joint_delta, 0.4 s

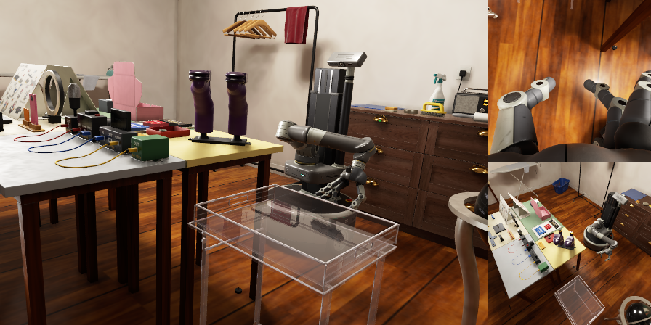R joints -21 70 87 97 -137 113 158, 386 565 466, 49 11 -87, 21 -98 0, 53, tips 0 -39 175, 30 123 158, 0 38 178, -30 125 157. Torso joints 212. Base. Camera 1716 1571 1017, -59 -77 -23, -80 59 6

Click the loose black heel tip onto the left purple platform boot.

R501495502500504502497501t500500500i500502498m500500500r500500500 T455 B500500500
